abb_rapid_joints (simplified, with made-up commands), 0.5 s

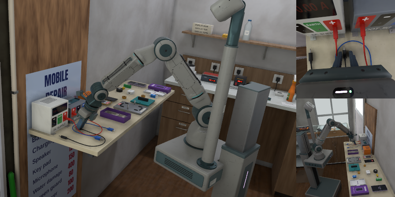R joints -48 34 1 101 -29 25 52, 487 426 916, 39 16 -91, 36 -93 -1, 22. Torso joints 500. Camera -595 1189 1548, 62 -71 -33, -72 -68 12
MoveAbsJ [-48.2,34.3,1.0,101.3,-28.6,24.5,52.0], v10, fine, tool0;
g_MoveTo 21.8;
Set_torso [499.8];

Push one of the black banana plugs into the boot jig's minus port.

MoveAbsJ [-48.2,34.4,1.0,101.1,-28.6,24.6,52.0], v10, fine, tool0;
g_MoveTo 0.0;
